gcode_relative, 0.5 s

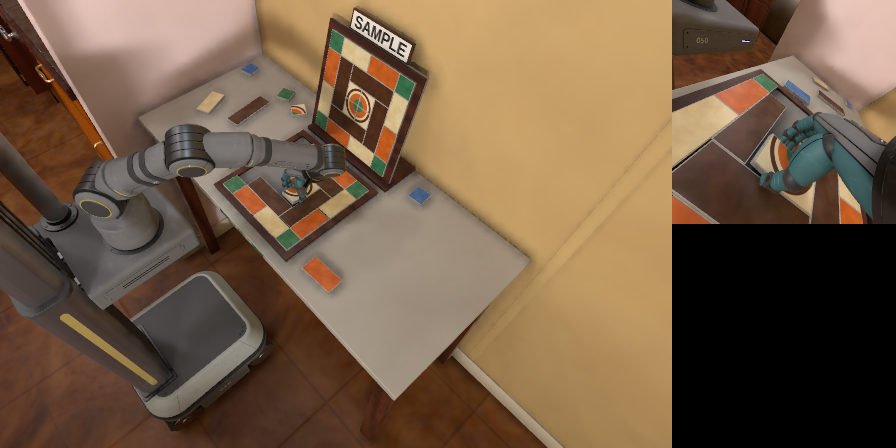R 438 -175 35, -16 0 -99, 2 100 0, 43, tips 13 10 105, 18 65 105, 3 66 105. Base. Camera 25 -777 960, 38 40 -83, 73 -68 1

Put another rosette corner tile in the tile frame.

G91 G1 X-3.0 Y1.3 Z-5.8 A-10.3 B-8.0 C1.6 S29.2
M100 (thumb) -0.3 -11.3 1.1
M100 (index) 0.7 6.5 1.1
M100 (middle) -0.1 5.2 0.9
